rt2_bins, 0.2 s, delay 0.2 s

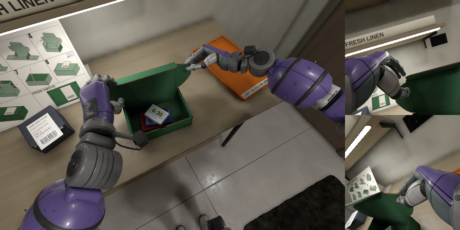R 583 -142 1066, 8 94 -34, 100 -8 1, 0, tips 16 38 125, 22 50 126, 4 51 124, -12 50 121. L 520 100 1128, 61 -31 -73, -79 -13 -60, 33, tips 15 -23 124, 21 -70 126, 4 -71 125, -12 -71 122. Base. Camera 213 61 1500, 44 -17 -88, -39 -92 -1

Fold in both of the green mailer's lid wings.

0 128 128 128 128 128 128 255 128 128 128 128 128 128 128 128 128 128 128 128 136 142 121 98 146 114 168 128 128 128 128 128 128 128 128 128 128 128 128 128 128 128
